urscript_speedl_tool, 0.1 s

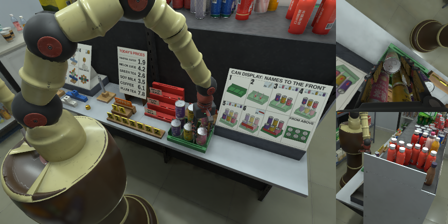R 124 731 612, 0 100 0, -98 0 -21, 60. Base. Camera 1702, -4 69 72, 100 6 0

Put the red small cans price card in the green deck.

speedl(in_tool([0.011, 0.004, -0.128, 0.00, 0.00, 0.00]), a=5)
rq_move(140)
set_base([0.000, 0.000, 0.00])
